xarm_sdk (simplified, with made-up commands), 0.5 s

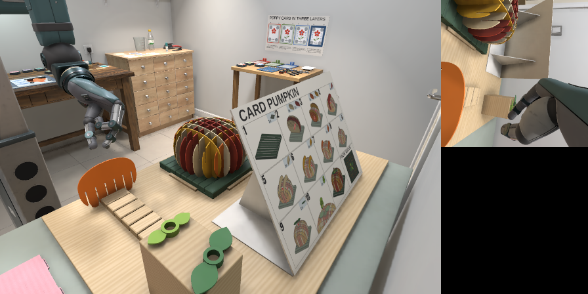R -66 -567 1021, -60 -47 -64, 53 -84 12, 3, tips 16 33 125, 16 60 126, 7 43 74. Base. Camera -288 -1008 1246, 72 50 -47, 57 -82 1
arm.set_servo_cartesian([-66.4, -567.5, 1020.6, 169.5, 49.0, 24.2])
arm.set_gripper_position(28)
arm.move_thumb(15.6, 33.4, 124.7)
arm.move_index(15.9, 59.6, 125.6)
arm.move_middle(6.6, 43.4, 74.0)
base.move(0.0, 0.0, 0.0)

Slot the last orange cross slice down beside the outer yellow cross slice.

arm.set_servo_cartesian([-65.8, -568.0, 1020.3, 169.5, 49.0, 24.3])
arm.set_gripper_position(29)
arm.move_thumb(15.5, 33.5, 124.7)
arm.move_index(15.3, 59.3, 125.8)
arm.move_middle(6.6, 43.4, 74.1)
base.move(155.1, -20.5, -15.6)
